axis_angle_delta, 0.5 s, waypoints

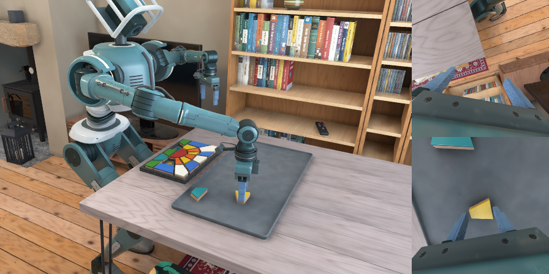R 623 -238 33, 0 0 -100, -18 98 0, 56. L 257 372 124, 0 0 -100, -80 60 0, 109. Base. Camera 863 -1158 621, -34 85 -39, 92 38 2

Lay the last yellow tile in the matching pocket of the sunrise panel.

right position: 0.0 0.1 -0.5; rotation: -0.56 -0.74 -0.38 0.3
left position: 0.0 0.0 0.0; rotation: -0.28 -0.17 0.95 0.5
base: 0.0 0.0 0.0
